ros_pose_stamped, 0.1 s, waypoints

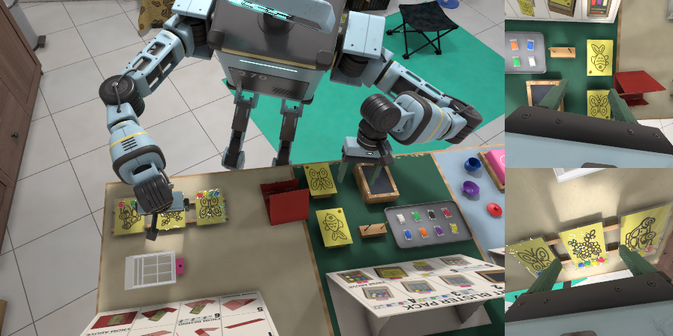R 589 -197 65, -23 -10 -97, 35 -94 1, 106. L 426 303 182, 30 5 -95, 14 -99 -1, 74. Base. Camera 946 73 969, -52 -6 -85, -21 98 6
right_pose: {position: {x: 0.5891, y: -0.1973, z: 0.0653}, orientation: {x: 0.977, y: 0.174, z: -0.124, w: 0.027}}
right_gripper: {position: 0.1064}
left_pose: {position: {x: 0.4261, y: 0.3032, z: 0.1815}, orientation: {x: -0.985, y: -0.070, z: -0.154, w: 0.015}}
left_gripper: {position: 0.0740}
base: {forward: 0.0000, left: 0.0000, turn_left: 0.000}

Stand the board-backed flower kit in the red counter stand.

right_pose: {position: {x: 0.5881, y: -0.1924, z: 0.0403}, orientation: {x: 0.976, y: 0.176, z: -0.123, w: 0.027}}
left_pose: {position: {x: 0.4256, y: 0.3027, z: 0.1814}, orientation: {x: -0.986, y: -0.067, z: -0.154, w: 0.014}}
base: {forward: 0.0005, left: -0.0005, turn_left: 0.000}
